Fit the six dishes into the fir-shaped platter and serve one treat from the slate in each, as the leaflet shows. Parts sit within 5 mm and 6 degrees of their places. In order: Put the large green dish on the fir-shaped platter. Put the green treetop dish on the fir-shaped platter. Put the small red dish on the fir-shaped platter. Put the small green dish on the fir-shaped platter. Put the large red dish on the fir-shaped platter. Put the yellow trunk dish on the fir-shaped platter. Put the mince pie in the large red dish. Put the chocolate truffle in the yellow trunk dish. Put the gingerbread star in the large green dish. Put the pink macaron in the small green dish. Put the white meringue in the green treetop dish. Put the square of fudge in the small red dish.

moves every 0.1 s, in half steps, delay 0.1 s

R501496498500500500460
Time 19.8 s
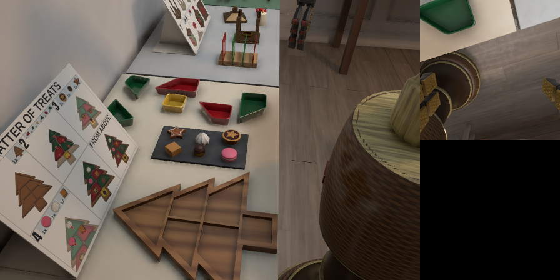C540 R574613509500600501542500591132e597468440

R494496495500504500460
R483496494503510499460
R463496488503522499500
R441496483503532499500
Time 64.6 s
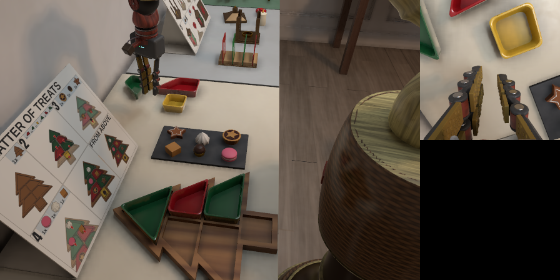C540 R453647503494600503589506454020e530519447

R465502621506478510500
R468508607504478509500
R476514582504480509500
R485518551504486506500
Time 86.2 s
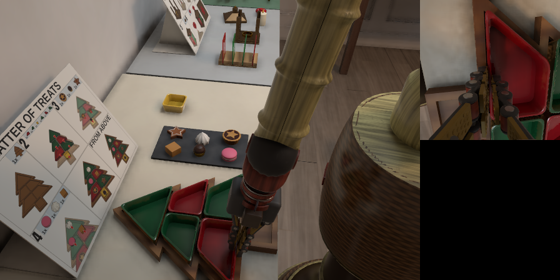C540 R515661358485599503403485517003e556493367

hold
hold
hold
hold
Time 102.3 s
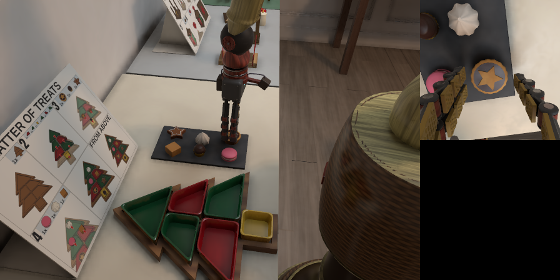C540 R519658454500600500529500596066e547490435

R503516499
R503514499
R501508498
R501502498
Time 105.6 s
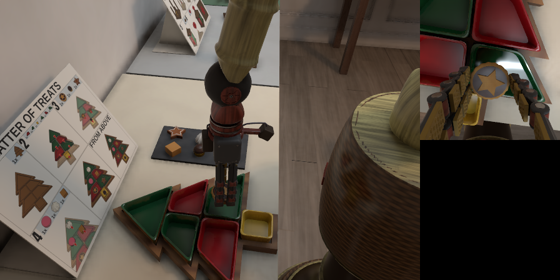C540 R508647379500600501492499600053e544479381

R487512397497482501500
R491518417497484501500
R494520450497488501500
R499518479498492499500
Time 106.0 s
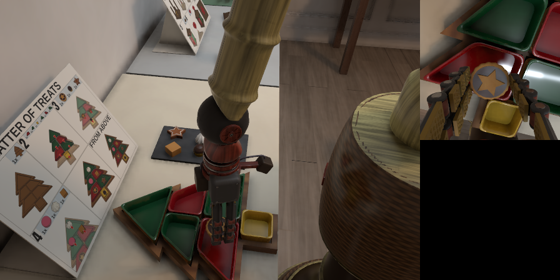C540 R505651360500600501480499598053e541483369

R500510496
hold
R503496499499500502500
R503496499
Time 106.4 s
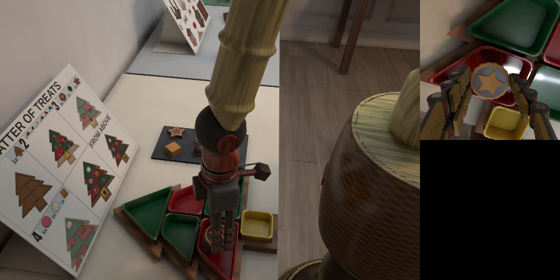C540 R505652360500600500479500598053e540485369

hold
R502500501
R502510501
R504520502500498500500
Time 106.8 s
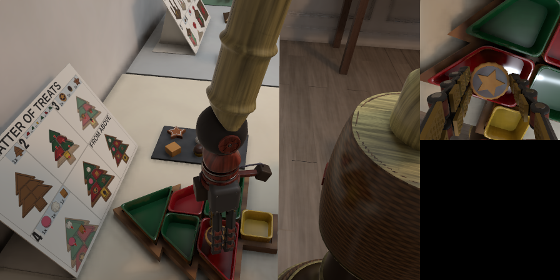C540 R505654360500600500479500598053e539486368

R504526502
R502524501
R502518501
R502508501
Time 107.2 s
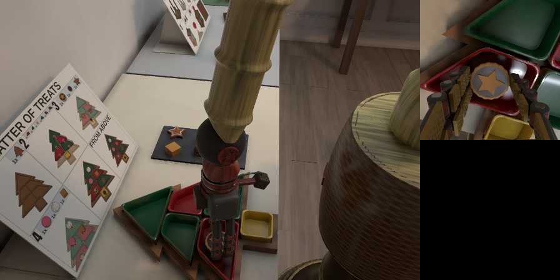C540 R505659360500600500479500598053e536490368

hold
hold
hold
hold
R502498501500500500510
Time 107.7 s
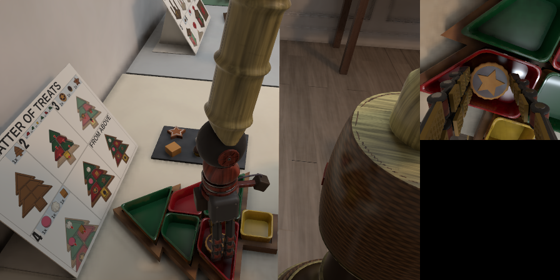C540 R505660360500600500479500598053e535491367

R502498501500500500507
hold
hold
hold
hold
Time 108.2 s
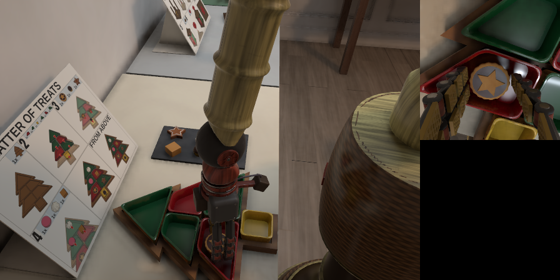C540 R505660360500600500479500598060e535491367

R504492500
R504476500
R502460510
R496442538500498500500
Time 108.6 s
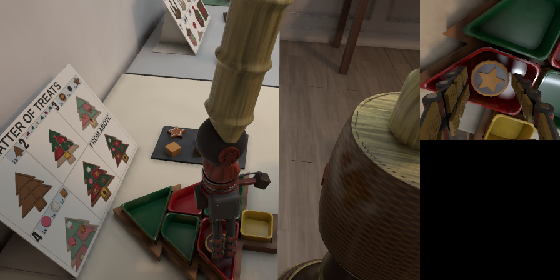C540 R505656360500600500478500598060e538487369

R492440572500494500500
R488456604499488497500
R486478625500484496500
R484492633502482496500
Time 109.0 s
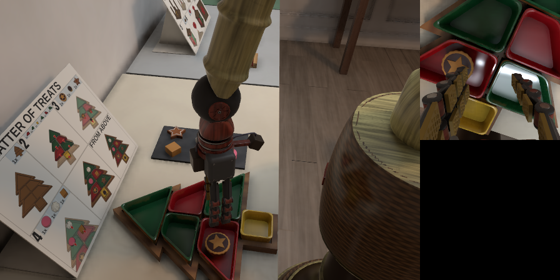C540 R503647381501600500471501596060e542481384

R484496633504480497500
R484498633504480497500
R485498634504482497500
R485498634504482497500
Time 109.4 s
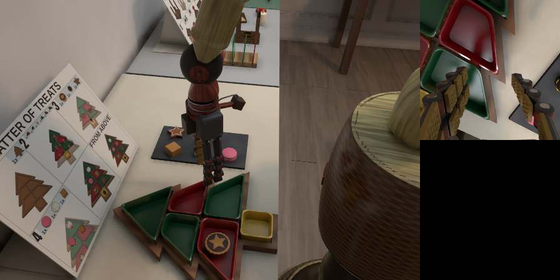C540 R498647413504600501456501590060e540483401

R485500631504480497500
R486504619504480497500
R489508596505484498500
R492512563505488498500
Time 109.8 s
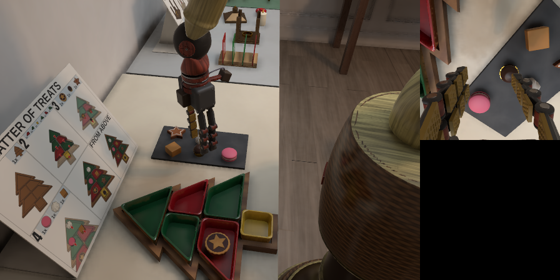C540 R495648437506600503445501583060e540487415

R498512535503492499500
R499506515
hold
hold
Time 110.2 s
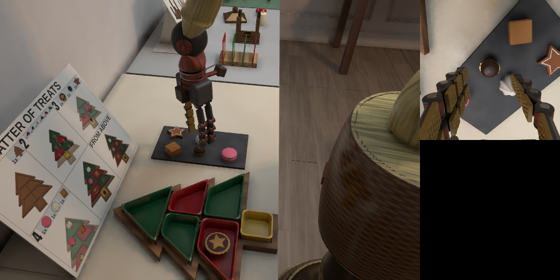C540 R495650440506600503442501582060e538489418

R503512499502500501484
R503528499
R503540499
R501540503
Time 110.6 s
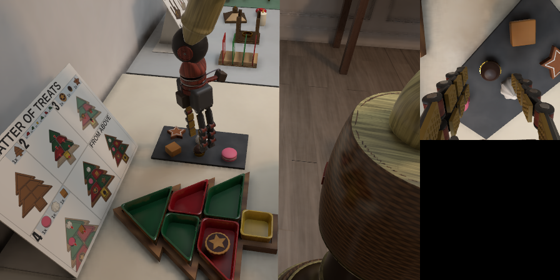C540 R494656439506600504442500582060e535493419

R504532502
R504518500
R503506499
hold
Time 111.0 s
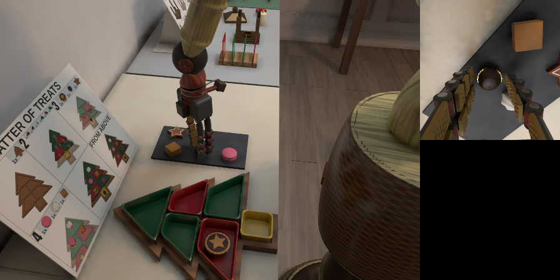C540 R495661439506600504442500582044e533497420

hold
R502496501500500500484
hold
hold
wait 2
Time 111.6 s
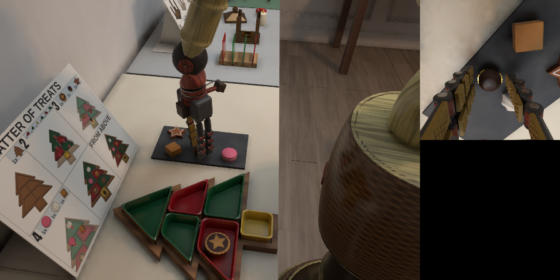C540 R495661439506600504442500582038e533497420

hold
hold
hold
R502494501
R502482501
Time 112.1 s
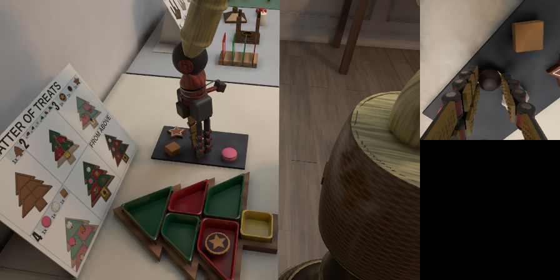C540 R495661439506600504442500582031e533497420

R504464497
R513440480500504500500
R526426457500508500500
R542440423500516500500
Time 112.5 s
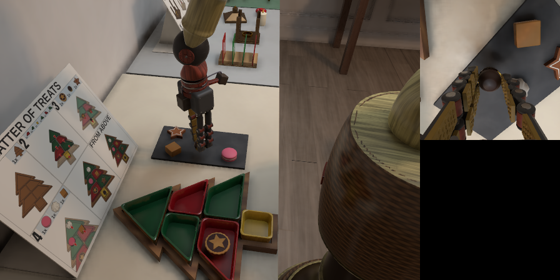C540 R497650435505600504445500583031e539488415

R555466396500526500500
R560488382501534498500
R560496382499540497500
R562498383498540499500
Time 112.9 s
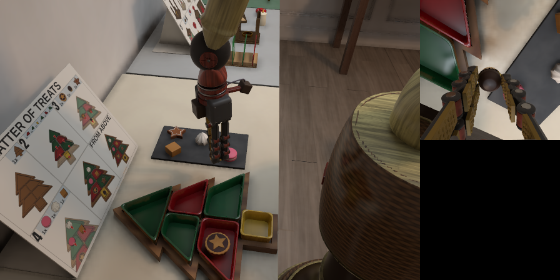C540 R509646411506600504466499594031e545480401

R562498383497540501500
R563500382497540501500
R564502384498540499500
R555510396498540499500
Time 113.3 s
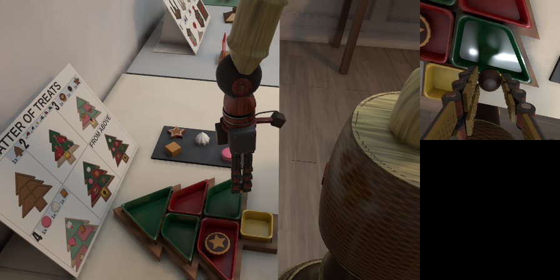C540 R521646385506600502495498600031e549477385

R546518414496536498500
R531522444496528498500
R516520472497518501500
R509512491497508501500
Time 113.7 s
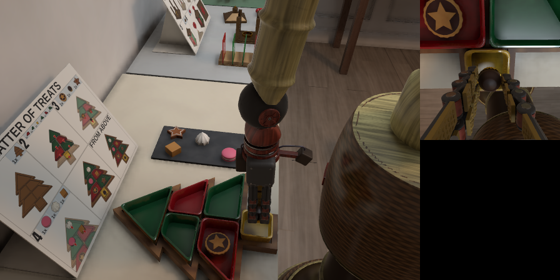C540 R528651372506600500516499599031e547480376

hold
hold
R503498499498500499500
hold
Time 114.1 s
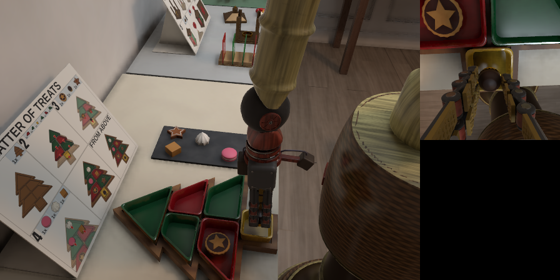C540 R528651371507600499517500599031e547481376

hold
R501504503
R501510503
R502520501500502500500
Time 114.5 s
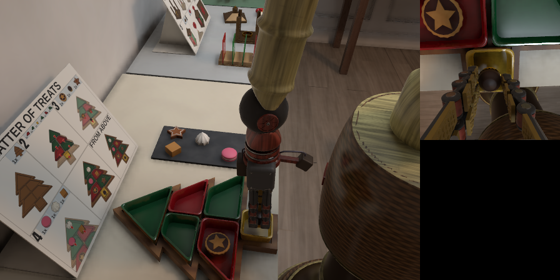C540 R528653371507600499517500599031e546482376

R502526501
R502526501
R502518501
R504512500
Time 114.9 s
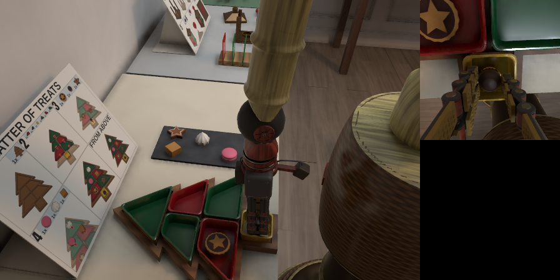C540 R528659371507600499518500598031e541487375

R504506500
R502500501
hold
hold
R502498501500500500504
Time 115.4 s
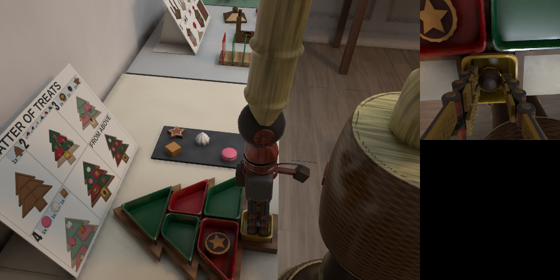C540 R528660371507600499518500598031e541488375

hold
hold
hold
R502498501
hold
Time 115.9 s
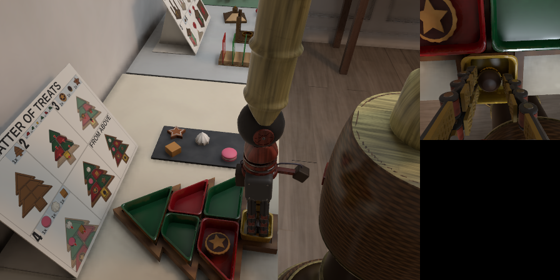C540 R528660372507600499518500598035e541488375

R502490501
R502476501
R495456513
R483440538499502502500
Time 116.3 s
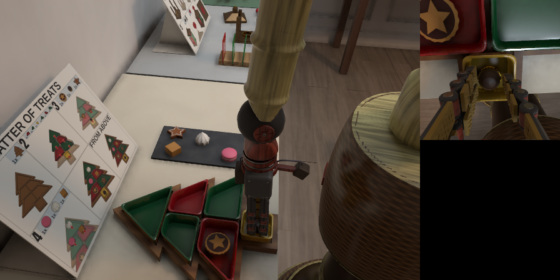C540 R528655372507600499518500598035e544484377

R463444569501506503500
R450464594502510501500
R441484607502512501500
R438494612502512501500
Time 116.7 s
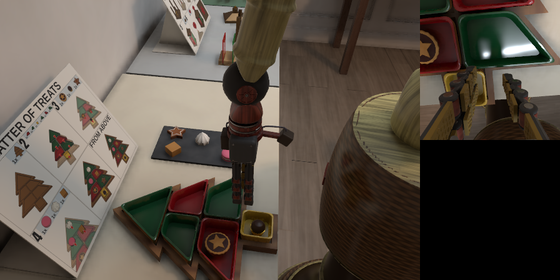C540 R517647391505600498524500597035e547479391

R439498610502514501500
R439498610503514504500
R441498611503514504500
R440498613503514504500
